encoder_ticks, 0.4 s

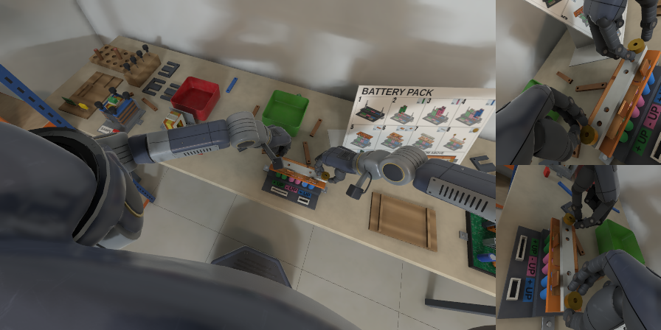R joints 44 82 -122 96 83 -23 -10, 450 -92 951, 0 -1 -100, 46 89 -1, 25, tips 15 24 124, 24 63 125, 6 65 125, -10 40 66, -22 39 60. L joints 52 49 -100 103 31 -56 27, 460 72 953, 1 -1 -100, -84 54 -2, 0, tips 10 -53 116, 24 -63 126, 7 -64 125, -10 -40 66, -21 -39 60. Torso joints 716. Base. Head 22 62. Camera 96 25 1558, 43 17 -89, 37 -93 0
2550,2984,665,3145,2994,1782,1938,25,15,24,124,24,63,125,6,65,125,-10,40,66,-22,39,60,2637,2602,905,3222,2402,1408,2356,0,10,-53,116,24,-63,126,7,-64,125,-10,-40,66,-21,-39,60,716,0,0,2048,2296,2754

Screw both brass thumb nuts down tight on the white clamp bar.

2551,2985,663,3143,3015,1788,1919,19,15,25,124,24,59,125,6,61,124,-10,41,66,-21,39,59,2640,2593,896,3226,2390,1398,2369,2,15,-40,124,24,-59,125,7,-55,125,-10,-40,65,-21,-39,60,716,0,0,2048,2296,2753
